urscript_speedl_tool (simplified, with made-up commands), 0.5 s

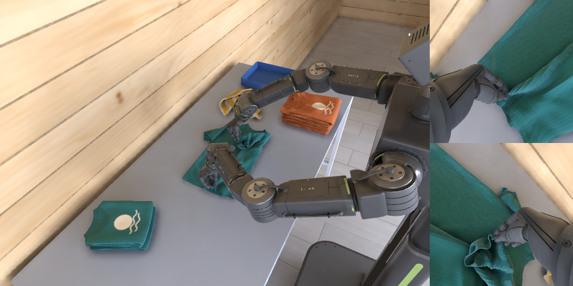R 51 943 1037, 22 96 -15, -79 27 54, 0, tips 11 35 105, 19 43 106, 2 45 105, -11 38 102, -23 40 92. L -50 955 792, 26 95 -16, 82 -30 -48, 0, tips 12 -36 105, 19 -45 106, 3 -43 106, -10 -38 102, -23 -40 92. Base. Camera 981, -3 68 73, 100 5 0

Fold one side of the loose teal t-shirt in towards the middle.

right: speedl(in_tool([-0.001, 0.001, 0.018, -0.06, 0.01, 0.00]), a=5)
right: rq_move(255)
right: set_thumb([0.000, 0.000, 0.000])
right: set_index([0.000, 0.000, 0.000])
right: set_middle([0.000, 0.000, 0.000])
right: set_ring([0.000, 0.000, 0.000])
right: set_little([0.000, 0.000, 0.000])
left: speedl(in_tool([-0.001, -0.008, 0.003, 0.06, 0.00, 0.00]), a=5)
left: rq_move(255)
left: set_thumb([0.000, 0.000, 0.000])
left: set_index([0.000, 0.000, 0.000])
left: set_middle([0.000, 0.000, 0.000])
left: set_ring([0.000, 0.000, 0.000])
left: set_little([0.000, 0.000, 0.000])
set_base([0.000, 0.000, 0.000])
